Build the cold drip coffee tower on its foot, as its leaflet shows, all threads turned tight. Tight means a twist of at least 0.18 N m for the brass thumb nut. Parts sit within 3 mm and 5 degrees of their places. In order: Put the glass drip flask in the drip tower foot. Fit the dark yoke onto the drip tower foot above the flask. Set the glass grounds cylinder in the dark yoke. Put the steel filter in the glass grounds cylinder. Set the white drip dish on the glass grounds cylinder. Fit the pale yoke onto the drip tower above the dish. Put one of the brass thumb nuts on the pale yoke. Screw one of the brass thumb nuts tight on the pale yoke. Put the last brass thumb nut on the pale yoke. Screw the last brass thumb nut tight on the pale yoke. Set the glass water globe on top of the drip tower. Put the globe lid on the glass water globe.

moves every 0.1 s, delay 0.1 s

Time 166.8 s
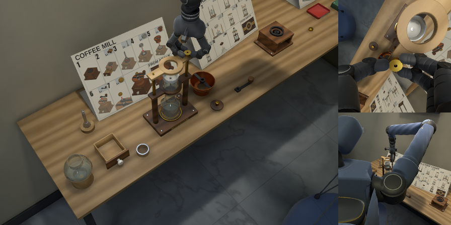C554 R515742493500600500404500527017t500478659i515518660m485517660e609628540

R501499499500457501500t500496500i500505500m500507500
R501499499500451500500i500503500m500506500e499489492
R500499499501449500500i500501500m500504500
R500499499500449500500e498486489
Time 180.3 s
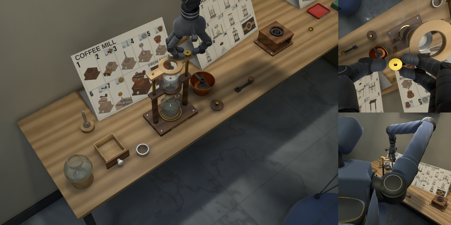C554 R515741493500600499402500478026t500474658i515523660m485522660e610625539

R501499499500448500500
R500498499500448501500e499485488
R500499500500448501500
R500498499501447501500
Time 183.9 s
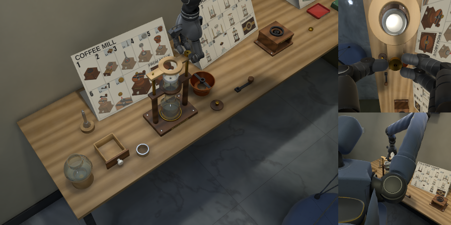C554 R515741492500600500447500585020t500478658i515521660m485521660e611605525

R501500499500507500500t500498500i500495500m500495500e497516510
R500500499500510500500t500503498i500497499m500497498e496517509
R500500499500514500500t500510494i500493496m500492495e496521513
R500500498500520500500t500517491i500489494m500489493e496524515
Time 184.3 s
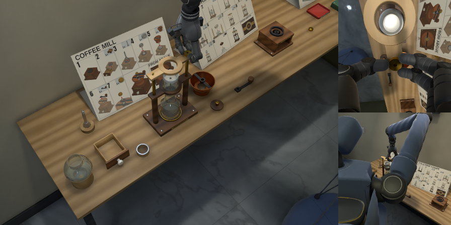C554 R515742492500600500457500590015t500479658i515517660m485516660e611610529

R500499499500530500500t500516491i500489494m500489494
R500498499500539500500t500516491i500488494m500488495
R500498499500547500500
R500498500500551500500
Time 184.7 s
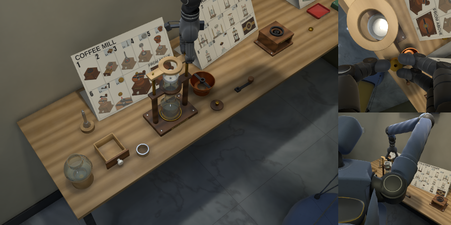C554 R514742492500600500502500600011t500481657i515515659m485514659e610618535

R500498500500551500500
R500498500500548499500e497510502
R500498500500546500500
R500498500500548500500
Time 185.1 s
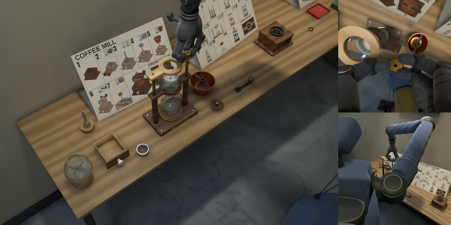C554 R514742492500600500566500575011t500481657i515515659m485514659e610624538

R500498501500550500500e497516506
R501498501500552500500
R501498500500552500500
R501498500500551500500e497517505
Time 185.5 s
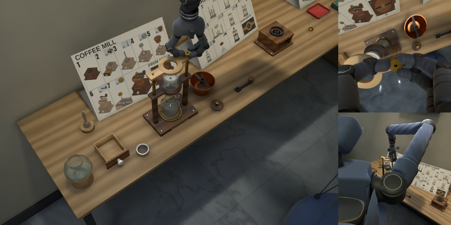C554 R514742493500600500599500513011t500481657i515515659m485514659e609629540

R501498501500551500500
R501498500500550500500e498512503
R501498500500540500500e498503499
R501498500500528500500e499494496
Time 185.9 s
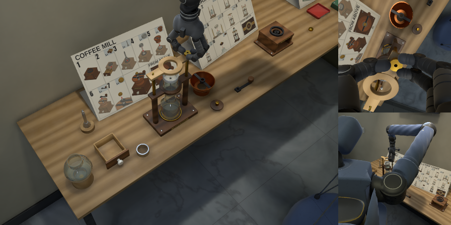C554 R514742493500600500583500444011t500482657i515515659m485515659e609634542

R501498499500521500500e500489494
R501498499500519500500e500488493
R501498500500519500500e499489493
R502498500500519500500
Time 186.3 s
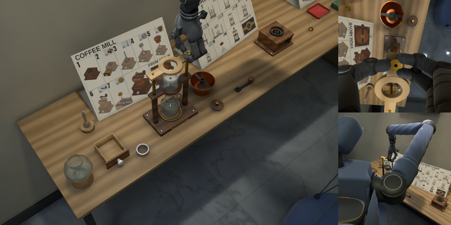C554 R514742493500600500562500421011t500482657i515515659m485515659e609630541

R502498499500519500500
R501498500500519500500e499505501
R501498499500519500500e499498497
R502498499500519500500e499493495
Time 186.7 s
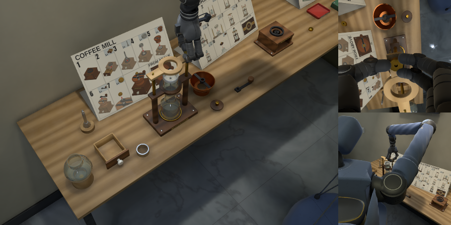C554 R514742493500600500534500406011t500482657i515516659m485515659e609628540

R501498499500519500500
R501498499500519500500
R501498499500519500500
R501498499500519500500e498505500
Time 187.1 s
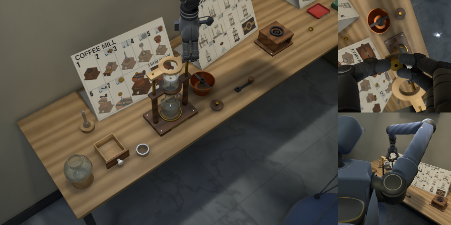C554 R514742493500600500511500401011t500482657i515516659m485515659e610628540

R501498499501519500500
R501498499501519500500e498499497
R501498499500519500500e499495496
R501498499500520500500
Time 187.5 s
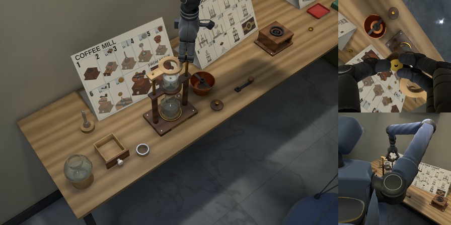C554 R514742493500600500483500401011t500482657i515516659m485515659e609628540

R501498499500519500500
R501498499500519500500e498506501
R501498499500519500500
R501498499500520500500
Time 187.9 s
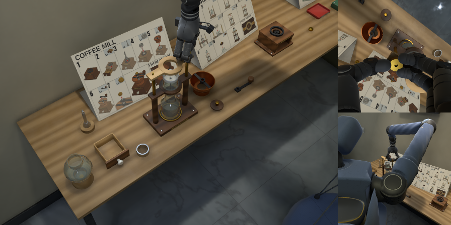C554 R515742493500600500457500410011t500482657i515516659m485515659e610628541

R501498499500519500500e498500498
R501498499500519500500e498493494
R501498498500519500500t500515492i500487493
R500498498500519500500
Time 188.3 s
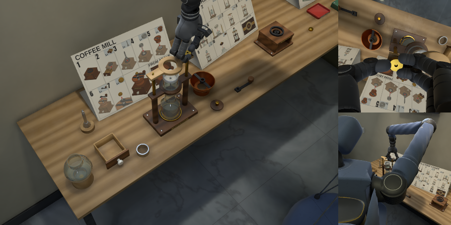C554 R515742493500600500433500426011t500482657i515516659m485515659e610627540

R500498499500519500500e498505500
R501498499500519500500
R501498499500519500500
R500498499500519499500e497501497
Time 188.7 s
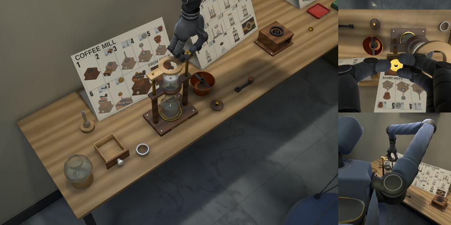C554 R515742493500600500416500446011t500482657i515516659m485515659e610628541

R500498499500520500500e497494494
R500498498500520500500
R500498499500519500500e498503499
R500498499500519500500
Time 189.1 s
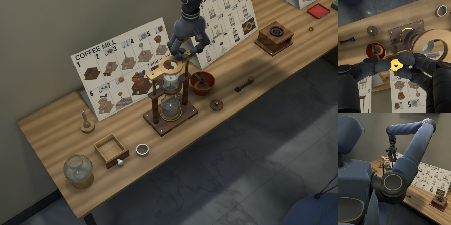C554 R515742493500600500403500475010t500482658i515515659m485515659e610627540

R500498499500520500500
R500498499500520500500
R500498499500519500500e498499497
R500498499500519500500e499492494
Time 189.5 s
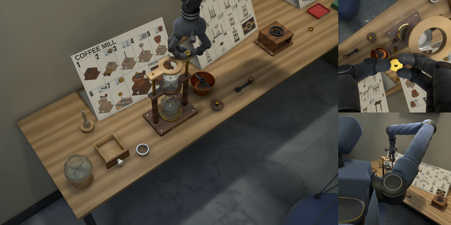C554 R515742493500600500400500499010t500482658i515515659m485515659e610629541

R500498499500515500500
R500498499500510500500
R500498500500508500500
R500498500500507500500
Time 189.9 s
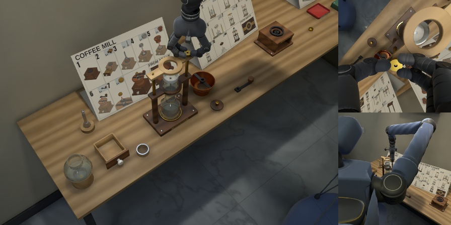C554 R515742493500600500402500518010t500482658i515514659m485515659e610627540

R500498500499507500500
R501498499500499500500
hold
hold
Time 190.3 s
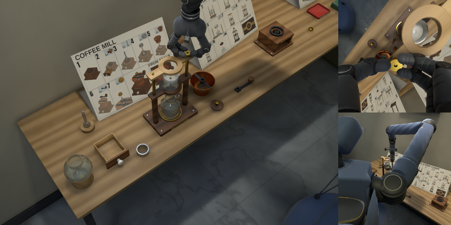C554 R515742493500600500402500520010t500482658i515514659m485515659e610628540

R501498499500500500500
hold
Rt500510494i500492496m500492496
Rt500502499i500498499m500498499
R501497499t500499500i500501500m500501500
R501497499t500498500i500502500m500502500
R501496499t500497500i500503500m500503500
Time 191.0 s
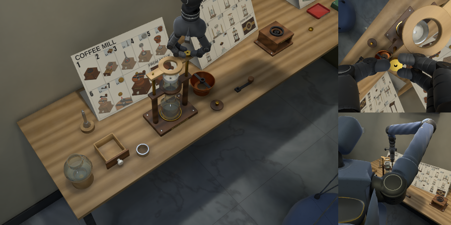C554 R515742493500600500402500520013t500480658i515515659m485516660e610628540

Rt500495500i500506500m500506500
R501493499t500489500i500513500m500513500
R501485499t500492501i500513500m500510500
R501478501500499500500t500496500i500507500m500506500
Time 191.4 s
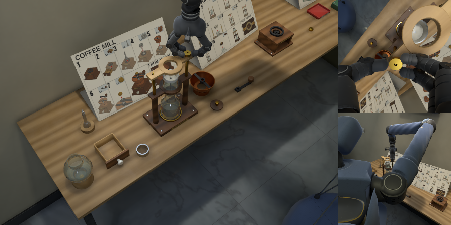C554 R515740493500600500402500520031t500472658i515525660m485525660e610626540

R500475507500497500500
R499479516501493500500i500499500e504489498
R497487529501488499500e504491499
R495494540501484499500e503495501
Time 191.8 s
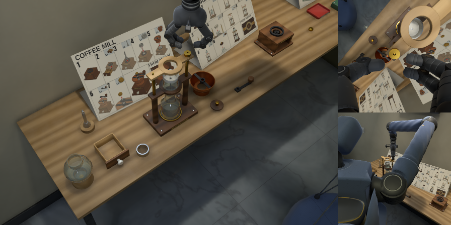C554 R515732496500600500401500515036t500470658i515529660m485528660e612623540

R495499547501482499500e502500503
R495499549502481499500e502500502
R495499550502481499500e500501501
R494499549502481499500e499501499
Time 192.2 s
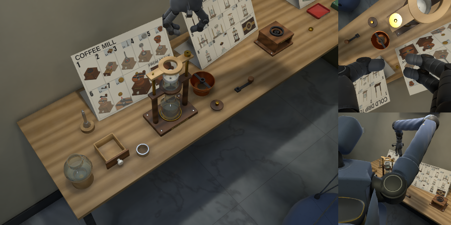C554 R512731518502600502401502487036t500470658i515529660m485528660e615620542

R494499549502480500500e498502499
R495499549502480500500e497503498
R495499551503481500500e496504498
R495500550503481500500e494505497
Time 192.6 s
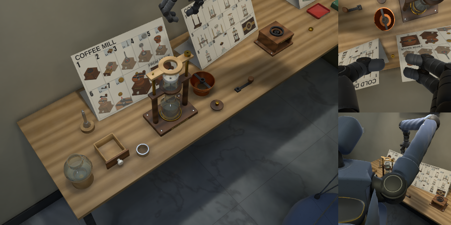C554 R509732537502600503407503463036t500470658i515529660m485528660e616620542

R494500549503480500500e493509498
R495501548502481500500e492518502
R496503546502482500500e492521503
R496507541502484501500e492523504
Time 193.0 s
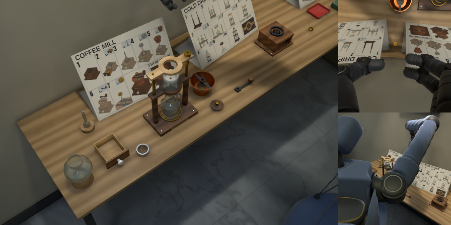C554 R506732558501600506421504438036t500470658i515529660m485528660e615622543

R496511533502487501500e491524503
R498516527502489500500e490524501
R498518523502490500500e490525501
R499519520502492501500e492528505
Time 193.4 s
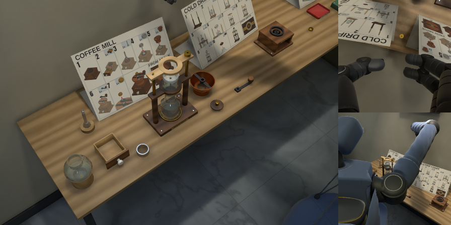C554 R504737573500600507435505424036t500470658i515529660m485528660e613629545

R500516516502494501500e493525504
R500510512501495501500
R500504504
hold
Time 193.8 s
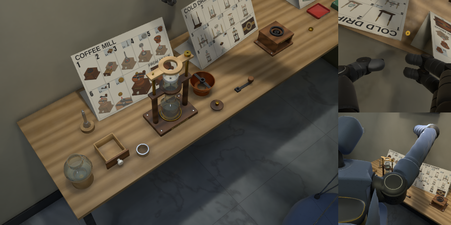C554 R503745582498600508444506417036t500470658i515529660m485528660e612637547

hold
hold
hold
R501506499
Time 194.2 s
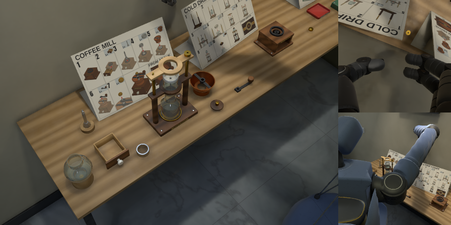C554 R503745581498600509444506417036t500470658i515529660m485528660e612637547

R502514499501501500500
R502524499501501499500e490527499
R501530499501502499500e488533499
R501536499
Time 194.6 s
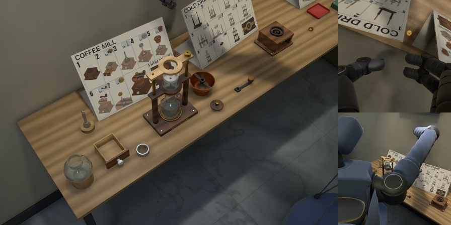C554 R503752582499600509443507418036t500470658i515529660m485528660e610644548

R500535498500501499500
R500533497500501499500
R499531497500501499500
R499529498500502498500
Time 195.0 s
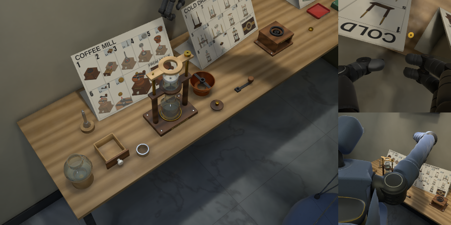C554 R503768581501600509442508419036t500470658i515529660m485528660e606654547

R498528497500502498500
R496526496500503498500
R496524496500504498500
R496523495500505498500
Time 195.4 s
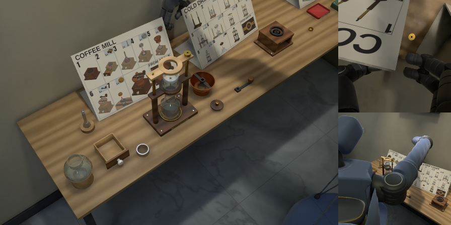C554 R502778581504600509439509421036t500470658i515529660m485528660e601662542

R497522494500506499500
R499521494499507500500e484532478
R501521494499507500500e486531480
R501520494500507500500e489531479
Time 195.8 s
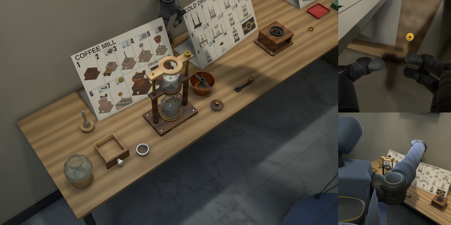C554 R500789579507600507433510426036t500470658i515529660m485528660e595673534

R501521493500506500500e490530483
R501519492499506501500e494524488
R503520491499505502500e497523495
R504517492500504502500
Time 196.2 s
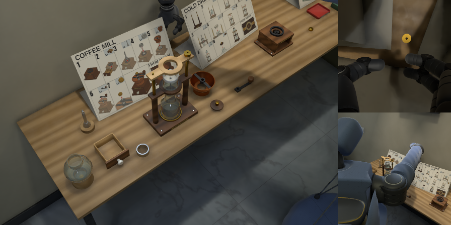C554 R499799577507600505426509433036t500470658i515529660m485528660e593681531

R505517491500502502500
R504515491499502502500
R503510494
R503505496
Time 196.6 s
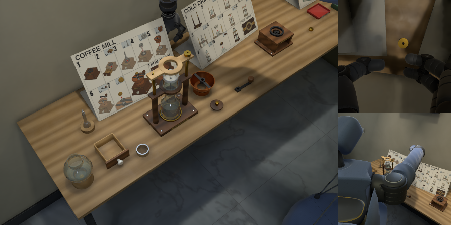C554 R499806574505600504423506436036t500470658i515529660m485528660e595684534

R503501496500500501500
hold
hold
R503502497
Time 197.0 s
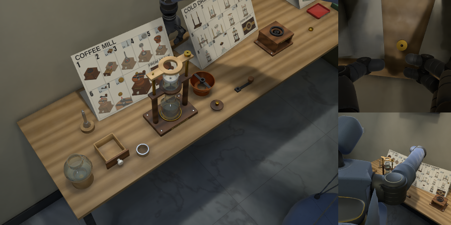C554 R500807573504600503423506436036t500470658i515529660m485528660e596684535

R503506495501500501500
R504509493
R504509492501501502500
R503509492
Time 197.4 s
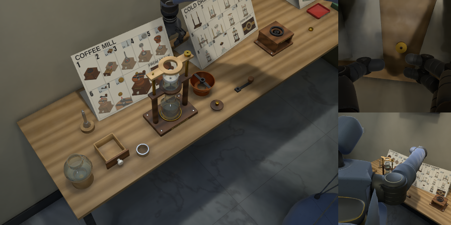C554 R500810572504600504423506436036t500470658i515529660m485528660e597685537

R504508492500500502500
R502508491500500502500
R502506492501500502500
R503507492501500502500
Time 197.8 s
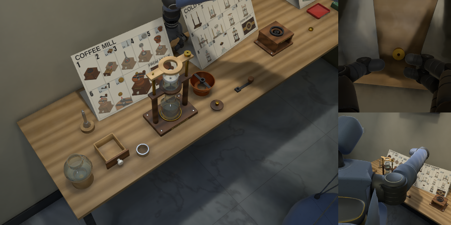C554 R500815569501600505423504437036t500470658i515529660m485528660e600686541

R503505494
R504505494500500502500
R503504495
R504504496500500501500
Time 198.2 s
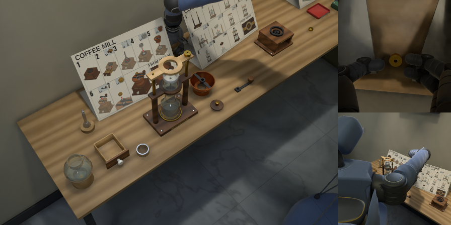C554 R501818567499600506423503437036t500470658i515529660m485528660e602686543

R503503496
R502501497
hold
Ri500500501
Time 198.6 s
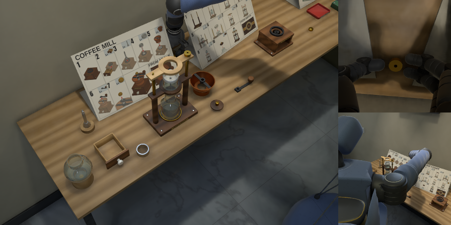C554 R502820566498600506423502437036t500470658i515528659m485528660e603687545

hold
Rt500504500i500497501m500496500
Rt500505500i500496500m500495500
Ri500495500m500495500
Rt500503500i500495500m500495500
Rt500502500i500496500m500495500
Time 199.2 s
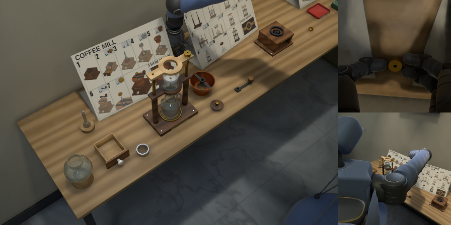C554 R502820566498600506423502437028t500474658i515525660m485524660e603687545

Rt500502500i500496500m500495500
Rt500503500i500496501m500495500
Rt500504500i500496501m500495500
Rt500504500i500496500m500495500
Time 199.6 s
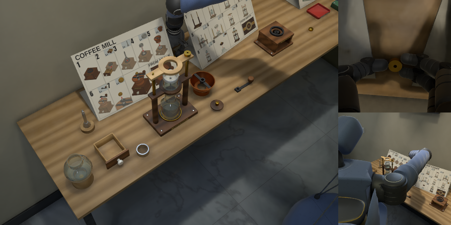C554 R502820566498600506423502437020t500477658i515520660m485519660e603687545

Rt500499500i500495500m500501500
Ri500495500m500501500
Rt500501499i500500499m500498499
Rt500505498i500500499m500495498
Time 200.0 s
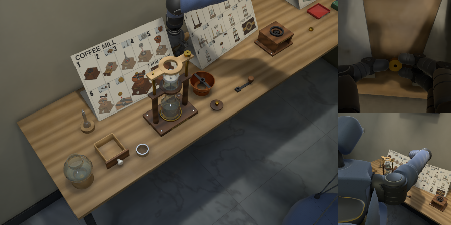C554 R502820566498600506423502437016t500477659i515515660m485517660e603687545

hold
Ri500499499
Rt500504498i500498499
Ri500497499m500496498
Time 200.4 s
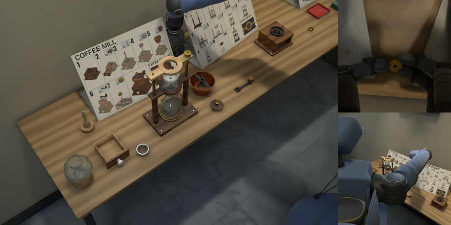C554 R502820566498600506423502437014t500479658i515516659m485516660e603687545

hold
Rt500504499m500495498
hold
R501495501
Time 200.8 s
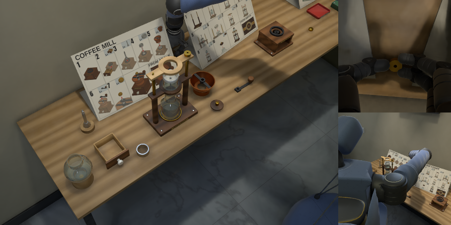C554 R502820566498600506423502437013t500480658i515515659m485516660e603687545

R500491503t500505498
R499488505500500499500i500497499m500495498
R499487506500500498500
R499485507499500497500
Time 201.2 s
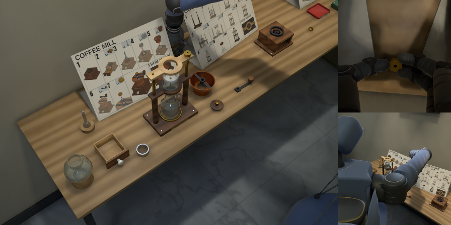C554 R501818567499600506423502437013t500480658i515515659m485516660e603686544

R499483508499500497500m500494498
R499481508499500497500
R499480508
R500479509500499497500
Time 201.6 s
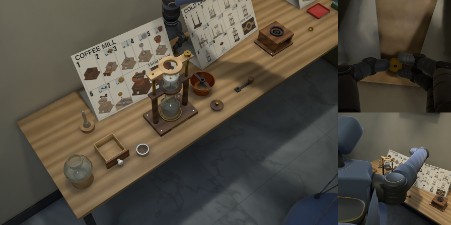C554 R500812571502600504423504436013t500480658i515515660m485516660e599685539

R501477509500499497500t500505498m500494497
R500475506501498497500e483501474
R502473508502497498500e486499480
R502473506502495498500e488499481
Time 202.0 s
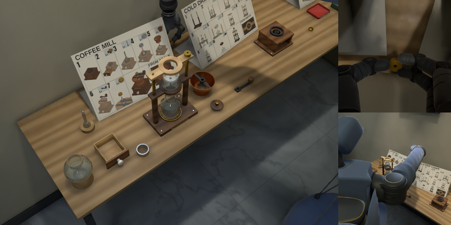C554 R499803575506600504424507435013t500480658i515515660m485516660e595683534

R504474506501494498500e492495486
R505475505501493499500e496492494
R505471505502492500500
R507471504502492500500
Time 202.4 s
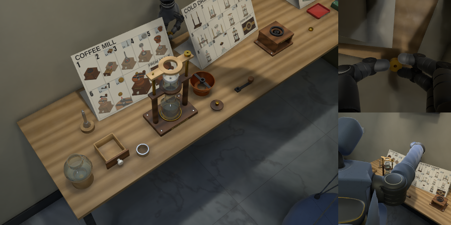C554 R499793578507600506430509429013t500480658i515515660m485516660e594676533

R508474502501492500500
R508470502501494501500
R509469502501495502500
R508468501501497503500
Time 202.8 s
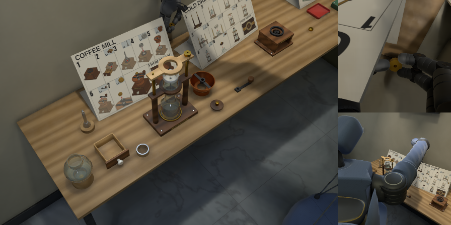C554 R501781581505599509438510422013t500480658i515515660m485516660e599665540

R507466501500497503500
R505462500500498502500
R504459499500498502500
R502457498
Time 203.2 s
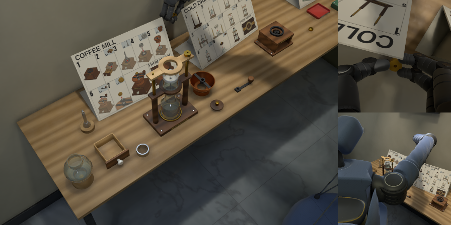C554 R503766581500600510442508419013t500480658i515515660m485516660e609651549

R503458499499498501500e500481495
R502457495499496500500
R503457491499492500500
R502463483500486500500
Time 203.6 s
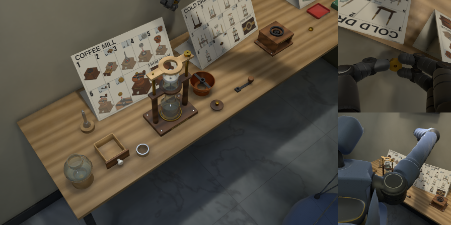C554 R504751581498600509444507417013t500480658i515515660m485516660e612642549

R502469479500481500500
R501475475500478499500
R501479473499475499500
R500483472499474499500
